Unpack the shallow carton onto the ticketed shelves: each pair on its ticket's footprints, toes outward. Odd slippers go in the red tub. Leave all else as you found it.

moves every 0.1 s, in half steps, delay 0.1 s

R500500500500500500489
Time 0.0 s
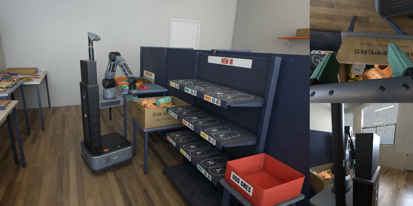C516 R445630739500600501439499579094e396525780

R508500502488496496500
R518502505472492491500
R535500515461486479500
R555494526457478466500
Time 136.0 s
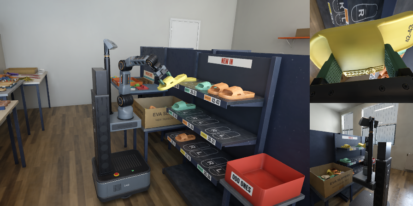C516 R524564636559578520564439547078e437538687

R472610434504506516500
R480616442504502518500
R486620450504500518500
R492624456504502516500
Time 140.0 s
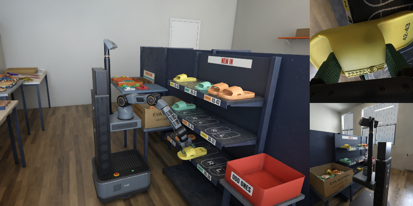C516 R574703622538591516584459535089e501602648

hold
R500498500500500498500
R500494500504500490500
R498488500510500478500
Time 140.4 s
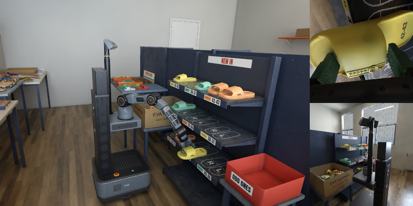C516 R574702622539591516584458535094e501601648

R496482500514500468500
R496476500516500462500
R496472498518500458500
R496472496518500454500
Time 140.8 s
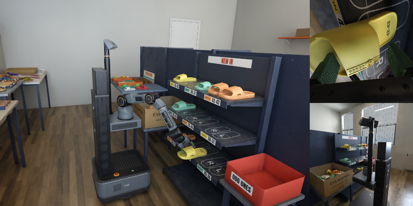C516 R573698622559577525571436529094e497598645

R506478500514500462500
R522486508508500474500
R538492516
R548496522502500496500
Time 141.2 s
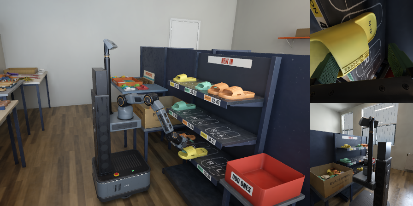C516 R576694623576558530553418522094e495600641

R554498524
R556500524
R554500522
R552498522
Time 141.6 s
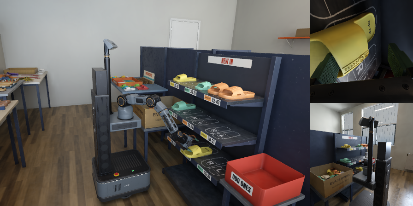C516 R587694628576557531553418522094e499605645

R550498522
R546500520
R538500514
R524498510
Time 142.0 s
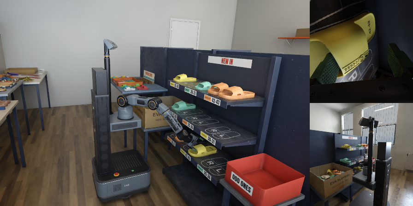C516 R598694632576557531553418522094e503611649

R512498506
hold
hold
hold
R482496492
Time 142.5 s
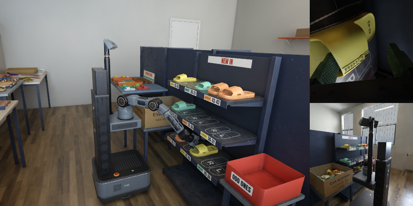C516 R600694633576557531553418522094e504614651

R462490482500498502500
R444484474
R432482474498496502500
R414478478496492506500
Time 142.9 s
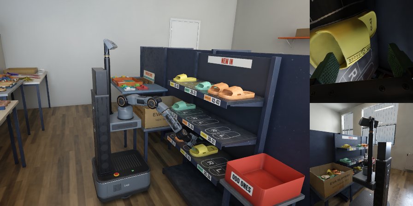C516 R593692630575558531553418522094e502607648

R400474490492484510500
R392470514488474514500
R390470538486466518500
R396470558484458520500
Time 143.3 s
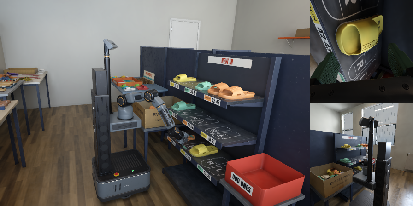C516 R572687628568564536555423533094e494591644

R402470572482452522500
R408466582482448522500
R416460588484446520500
R424456594484446518500
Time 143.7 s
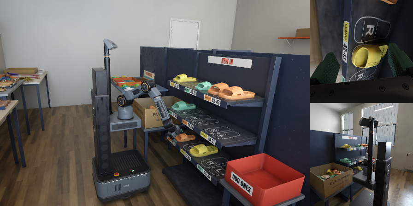C516 R551679643544577545550437559094e488573650

R430454598484446516500
R436450600484446514500
R440446602484448512500
R446444604486450510500
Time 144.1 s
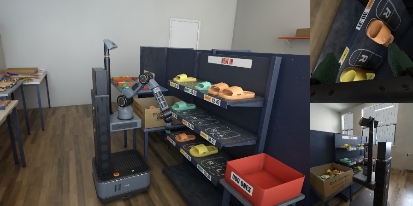C516 R536669663517586547528450582094e482559664

R450444604486452508500
R452444604486452504500
R454444604486452502500
R456444604486454498500
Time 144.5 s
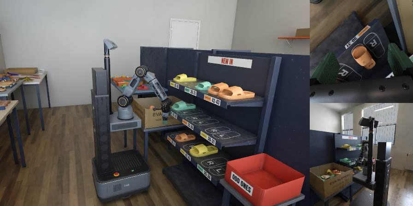C516 R524657685497592540499460592094e472548680

R458446604486454494500
R458448604488454490500
R460450604490454490500
R460452606492454488500
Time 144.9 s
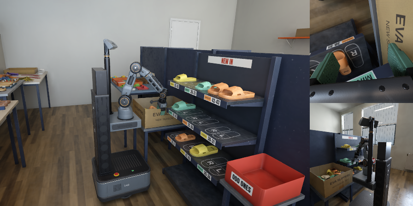C516 R515646707489596527466471589094e458542690

R460456608494454486500
R462458608496454484500
R464462610498456484500
R462466614498456486500
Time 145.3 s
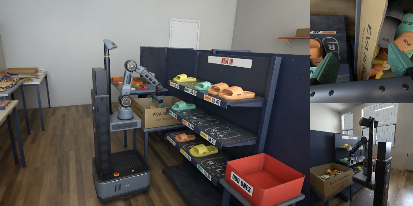C516 R506637729492598518435481574094e447539694

R462472618500456488500
R462478620500458488500
R462486622500460488500
R460494624498460488500
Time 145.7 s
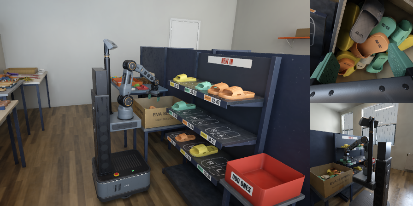C516 R498631753496599514414489550094e445539698

R458502626498458486500
R454508624498458484500
R452514622496458482500
R450520620498458478500
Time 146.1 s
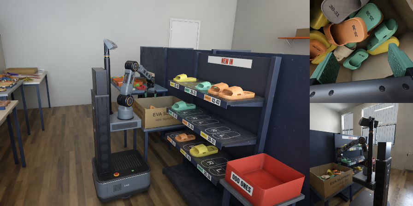C516 R489631779502599511402500522094e448542710

R448526620500458476500
R444534616502460476500
R440548610504462476500
R442568596506468478500
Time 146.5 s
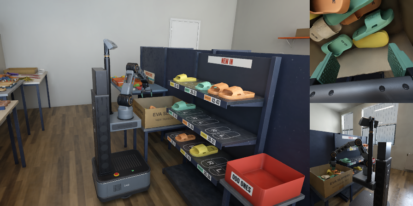C516 R479637803515598512402516492094e448548726

R446586580506474482500
R456596558506480488500
R464596536504486494500
R472588520504492498500
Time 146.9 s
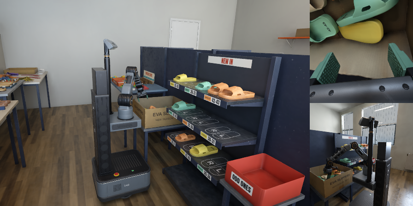C516 R468654820525595519408530473094e444559741

R480580512
R492568508502498500500
R500554508
R502530506
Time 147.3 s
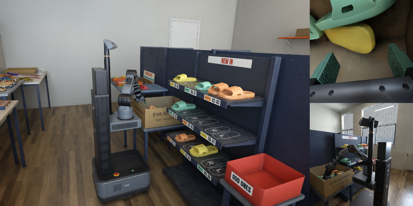C516 R464671823525594521410531470094e443567750

hold
hold
hold
R512518506496498500500
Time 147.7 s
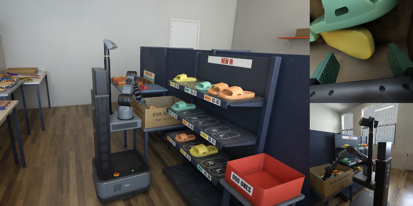C516 R464675823525594521410531470094e444570752

R522538512494498500500
R524544512494498500500
R518538508496500500500
R512534506498500500500
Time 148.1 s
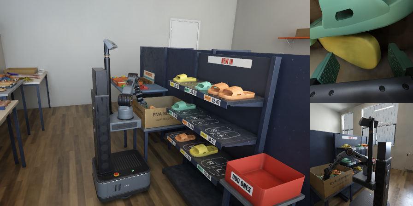C516 R468682826525595518410530468094e446575755

R508530506
R504516504
hold
hold
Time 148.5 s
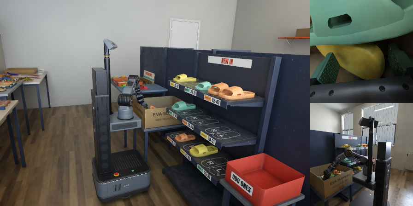C516 R470687827525595518410530468094e447581758

R500498500500500500460
R500498500500500500460
R500498500500500500460
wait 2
R500500500500500500460
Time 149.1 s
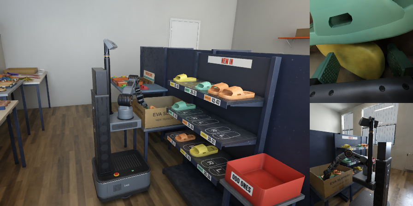C516 R470687827525595517410530468087e447580758

R500500500500500500460
R500500500500500500460
R500506498500500502490
R500512496498500504490
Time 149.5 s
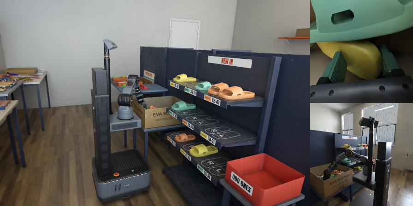C516 R470685827527595518411532468062e447580758

R500508496498498506490
R502492496496498508490
R506472496496498508490
R508450494498500508490
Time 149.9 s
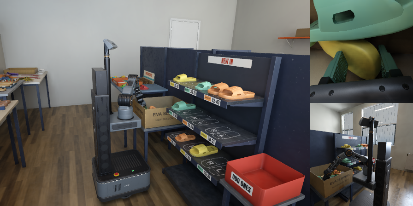C516 R470684827528594519411533468059e446579757

R506442492496500508490
R508432494496500506490
R508430494498500504490
R508432494500500502460
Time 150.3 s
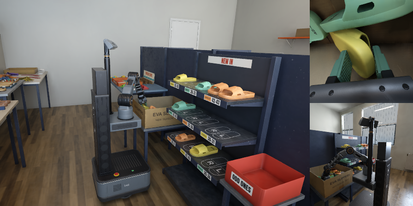C516 R472672826526595518410531468040e447571752

R506458496
hold
hold
R498506500
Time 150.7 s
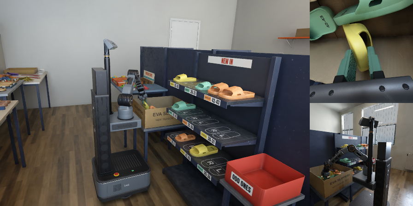C516 R473662825526595519410531468025e447566748

hold
R500500500500500500500
hold
hold
